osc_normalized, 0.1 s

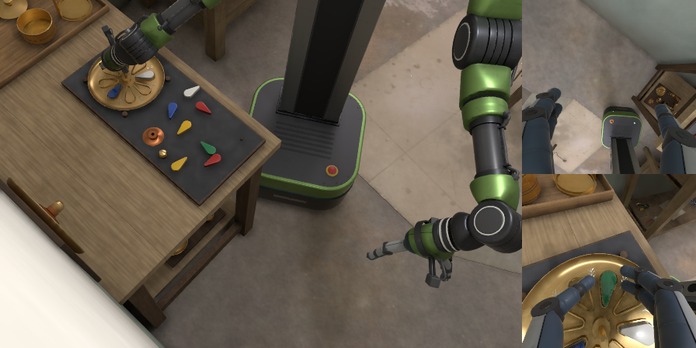R 213 -593 54, -56 -25 -79, -61 77 19, 35, tips 0 -29 146, 12 24 147, -12 24 146. L 712 218 292, 9 0 -100, 0 -100 0, 126, tips 0 75 145, 12 -74 147, -12 -74 147. Base. Camera 1035 -88 1264, -42 -2 -91, -21 98 7

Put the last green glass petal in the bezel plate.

[0.079, 0.110, 0.052, -0.007, -0.014, 0.067, 0.46, 0.000, 0.000, 0.000, 0.000, 0.000, 0.000, 0.000, 0.000, 0.000, 0.000, 0.000, 0.000, 0.000, 0.000, 0.000, -1.00, 0.000, 0.000, 0.000, 0.000, 0.000, 0.000, 0.000, 0.000, 0.000, 0.000, 0.000, 0.000]
